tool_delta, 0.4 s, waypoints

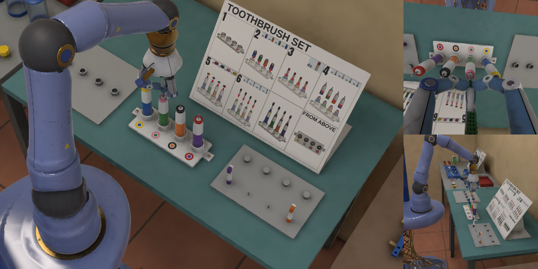R -53 1165 942, -1 100 0, -48 0 88, 6, tips 0 -11 132, 10 6 132, -9 5 133. Base. Camera 2186, 3 82 57, 100 -4 0

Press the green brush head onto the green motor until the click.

R501499508500500496494t500513490i485490486m517488485 B500500500
